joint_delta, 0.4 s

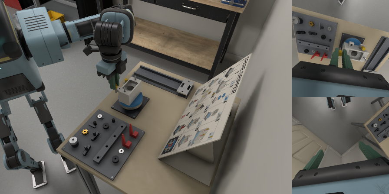R joints 159 18 -86 86 -54 107 -105, 428 -54 1186, 0 0 -100, 0 100 0, 110. L joints 11 95 42 122 -73 106 -110, 365 428 1014, 1 -1 -100, -54 84 -1, 12. Torso joints 355. Base. Camera 904 254 1554, -59 34 -74, 47 88 3

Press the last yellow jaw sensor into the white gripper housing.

R501499500500500500500500 L522397536525461605476494
